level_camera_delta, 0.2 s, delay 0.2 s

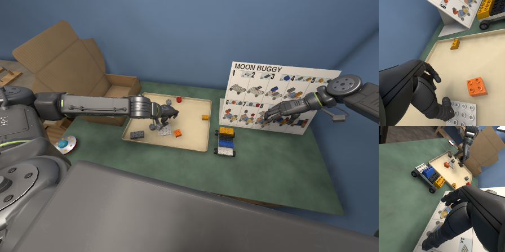R 374 448 291, 0 100 0, -99 0 12, 80, tips 13 -7 104, 18 85 106, 3 85 106, -11 86 102, -23 83 88. L -90 509 334, 1 100 1, -68 1 -73, 20, tips 14 -17 91, 14 -62 92, 5 -37 62, -8 -34 55, -18 -33 50. Camera 577, 0 86 52, 100 0 0

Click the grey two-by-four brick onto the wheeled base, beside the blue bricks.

R500500500500500500501t500500500i500501500m500500500r500500500l500502499 L373512474500489501501t500501500i500500500m500500500l500500500
